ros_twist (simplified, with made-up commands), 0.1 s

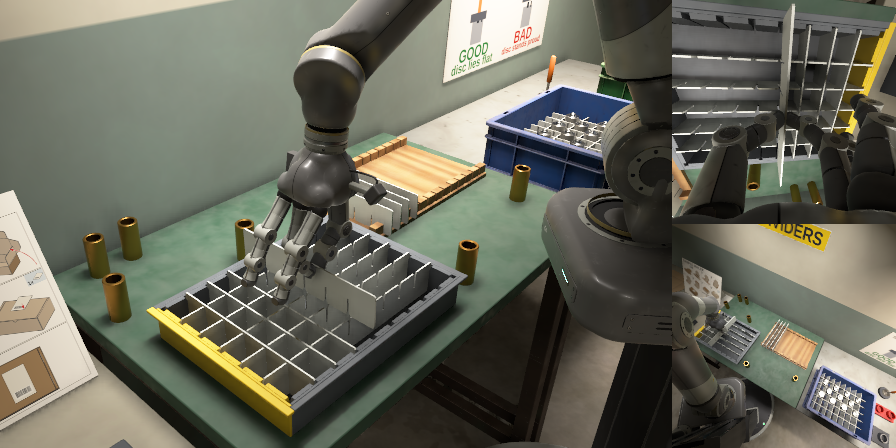R 511 47 978, 7 11 -99, 61 78 13, 0, tips 0 -10 175, 30 95 176, 0 9 177, -30 96 176. Base. Camera 433 822 1501, 5 -86 -51, -100 -7 2

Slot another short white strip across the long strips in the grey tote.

twist: {linear: {x: -0.004, y: -0.009, z: -0.023}, angular: {x: 0.11, y: -0.03, z: -0.01}}
gripper: {position: 0.000}
thumb: {thumb_x: 0.000, thumb_y: 0.000, thumb_z: 0.000}
index: {index_x: 0.000, index_y: 0.000, index_z: 0.000}
middle: {middle_x: 0.000, middle_y: 0.000, middle_z: 0.000}
ring: {ring_x: 0.000, ring_y: 0.000, ring_z: 0.000}
cmd_vel: {linear: {x: 0.000, y: 0.000}, angular: {z: 0.00}}
